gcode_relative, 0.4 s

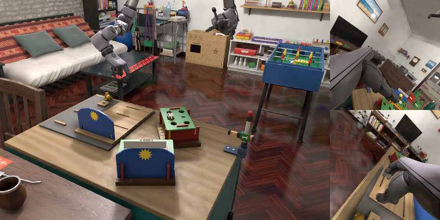R 438 -309 939, 4 2 -100, 33 94 4, 54, tips 15 13 124, 24 81 125, 5 81 125, -11 40 66, -27 38 59. L 431 186 1213, 84 -52 -18, -55 -81 -21, 96, tips 15 12 123, 26 -105 124, 5 -106 125, -16 -106 122, -40 -102 103. Base. Camera 1746 50 1443, -88 -8 -46, -10 100 2

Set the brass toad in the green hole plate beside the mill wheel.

T1 G91 G1 X0.0 Y0.0 Z0.0 A0.0 B0.0 C0.0 S53.1
M100 (base) -9.4 9.6 -2.7
